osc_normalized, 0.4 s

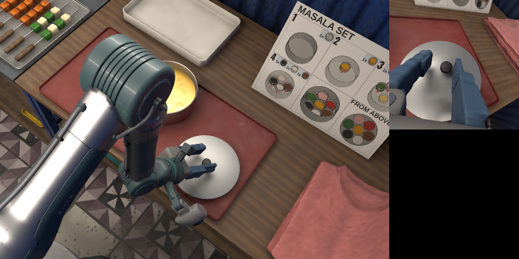R 524 -234 50, 60 -55 -58, -67 -74 0, 46. Base. Camera 109 -280 1050, 45 11 -89, 38 -92 7

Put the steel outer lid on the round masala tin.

[0.032, -0.011, -0.037, 0.000, 0.000, 0.000, -0.03, 0.000, 0.000, 0.000]
